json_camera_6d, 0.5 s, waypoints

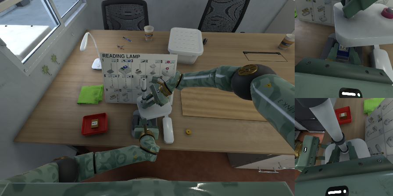R -17 31 665, -76 53 37, -26 -78 56, 25. L -13 126 696, -8 -38 92, 99 6 12, 35. Base. Head 0 54. Camera 680, 0 -59 -81
{"right": {"position": [-0.017, 0.031, 0.665], "rotation": [-0.589, -0.333, -0.736, -0.263, -0.783, 0.564], "gripper": 0.025}, "left": {"position": [-0.013, 0.126, 0.696], "rotation": [0.104, -0.922, -0.373, 0.991, 0.064, 0.117], "gripper": 0.035}, "base": [0.000, 0.000, 0.000], "head": [-0.004, 0.940]}

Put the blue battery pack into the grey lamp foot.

{"right": {"position": [-0.017, 0.031, 0.665], "rotation": [-0.590, -0.332, -0.736, -0.262, -0.783, 0.564], "gripper": 0.000}, "left": {"position": [-0.013, 0.128, 0.700], "rotation": [0.104, -0.922, -0.374, 0.991, 0.065, 0.116], "gripper": 0.027}, "base": [0.000, 0.000, 0.000], "head": [-0.002, 0.938]}
